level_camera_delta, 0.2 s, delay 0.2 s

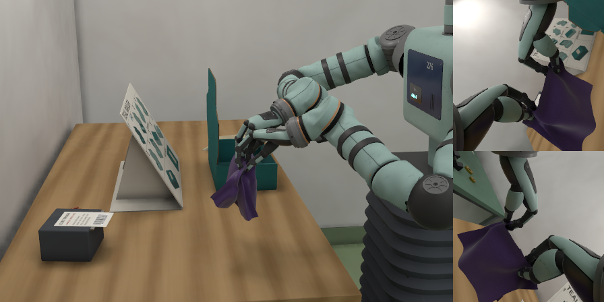R 40 389 1221, -47 88 -4, -75 -43 -50, 0, tips 12 30 105, 18 42 105, 3 40 106. L 49 391 1126, -47 88 -4, 84 43 -34, 0, tips 9 -43 103, 22 -43 103, 3 -54 105. Base. Camera 600, 0 30 95, 100 0 0

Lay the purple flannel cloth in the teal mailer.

R500501506499500499501t503527488i498482491m502490494 L499500505499500500500t508474485i494512493m501513495 B497429501
